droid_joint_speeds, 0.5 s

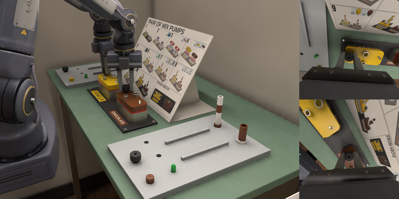R joints -57 41 -42 102 9 53 131, 424 -49 72, 0 0 -100, 90 -45 0, 25. L joints 8 28 28 108 -38 60 -138, 425 150 72, 1 0 -100, 2 -100 0, 25. Torso joints 492. Base. Camera 83 -877 439, 42 80 -42, 88 -47 -1

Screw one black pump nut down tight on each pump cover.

[0.00, 0.00, 0.00, 0.00, 0.00, 0.00, 0.00, 0.62, -0.01, 0.01, 0.00, -0.02, 0.01, 0.02, 0.00, 0.62, 0.000, 0.000, 0.000, 0.000]
